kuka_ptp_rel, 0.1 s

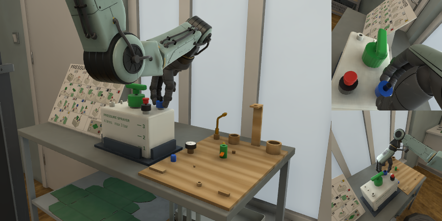R joints -59 15 91 37 -94 -56, 215 489 178, -12 -7 -99, -56 83 0, 29, tips 19 33 148, 31 81 150, 8 81 150, -14 48 80. Torso joints 813. Base. Camera 301 -458 385, -7 97 -24, 100 7 -1

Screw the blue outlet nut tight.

PTP_REL {A1 -0.17, A2 -1.14, A3 1.62, A4 -0.91, A5 1.59, A6 3.06}
GRIP(20.5)
SET_thumb({thumb_x 1.0, thumb_y 5.3, thumb_z -1.8})
SET_index({index_x -0.2, index_y -5.0, index_z -1.0})
SET_middle({middle_x 0.0, middle_y -4.3, middle_z -1.0})
SET_ring({ring_x 0.0, ring_y 0.0, ring_z -1.5})
